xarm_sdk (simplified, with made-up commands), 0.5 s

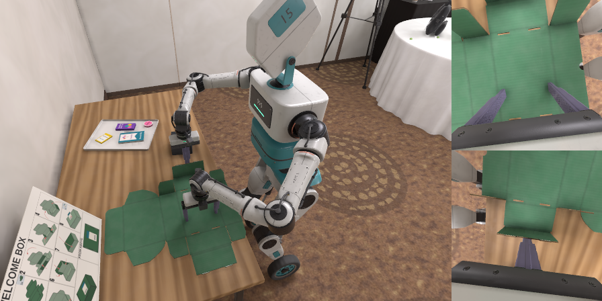R 445 -117 73, 0 -1 -100, 100 -1 0, 0. L 448 153 17, 0 -19 -98, -100 0 0, 115. Base. Camera 559 839 953, -23 -73 -65, -95 31 0
right.set_servo_cartesian([445.3, -116.7, 72.6, 180.0, 0.3, 89.6])
right.set_gripper_position(0)
left.set_servo_cartesian([447.6, 153.4, 16.7, -179.9, -11.1, -89.8])
left.set_gripper_position(763)
base.move(0.0, 0.0, 0.0)

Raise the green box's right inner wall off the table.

right.set_servo_cartesian([446.5, -119.9, 34.2, 180.0, -15.4, 89.6])
left.set_servo_cartesian([445.0, 149.5, 1.6, -179.9, -11.9, -90.0])
left.set_gripper_position(764)
base.move(0.0, -0.1, 0.0)
